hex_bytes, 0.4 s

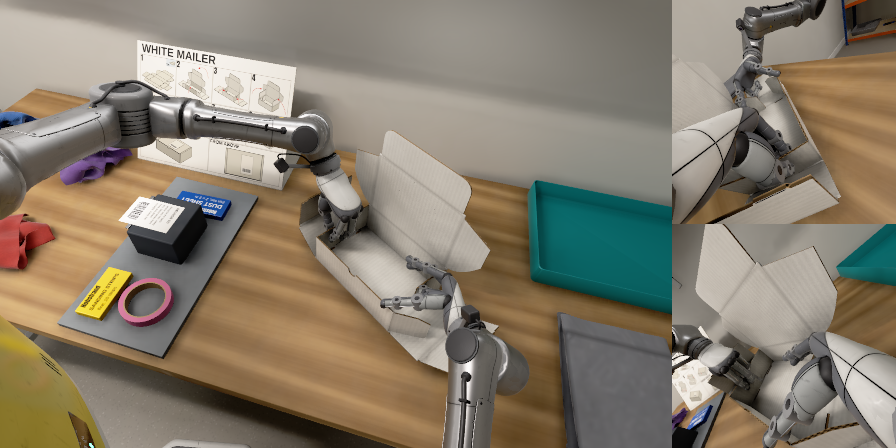R 144 667 435, -84 29 47, 52 18 83, 104, tips 9 -10 133, 25 111 135, 6 113 136, -11 43 71. L 16 703 580, -9 100 -3, -70 -4 71, 0, tips 17 -42 133, 26 -55 135, 6 -56 135, -11 -47 60. Base. Camera 754, 2 76 65, 100 -3 0

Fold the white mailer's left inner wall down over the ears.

7AD8068157C180B6FF0008008008008008008008137FF7FA800800800800800800800800800FFF800800800800800800800800800800800800800800800
